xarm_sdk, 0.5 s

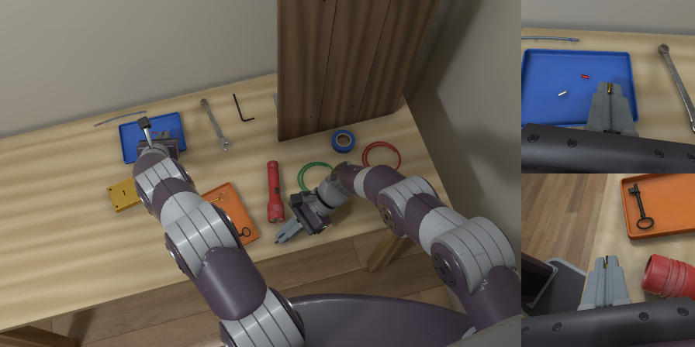R 339 178 28, -45 59 -67, 80 60 -1, 4. L 571 513 48, 73 12 -67, 16 -99 0, 5. Base. Camera -28 159 1255, 39 7 -92, 10 -99 -3
right.set_servo_cartesian([339.0, 178.5, 28.3, -179.0, -48.3, 125.9])
right.set_gripper_position(36)
left.set_servo_cartesian([570.9, 512.9, 48.3, 180.0, -48.0, 9.3])
left.set_gripper_position(45)
base.move(0.0, 0.0, 0.0)

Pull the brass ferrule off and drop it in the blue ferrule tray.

right.set_servo_cartesian([339.3, 179.0, 19.4, -179.2, -48.2, 125.9])
right.set_gripper_position(0)
left.set_servo_cartesian([570.8, 514.0, 30.1, 180.2, -48.3, 11.3])
left.set_gripper_position(0)
base.move(-0.1, -0.1, 0.0)
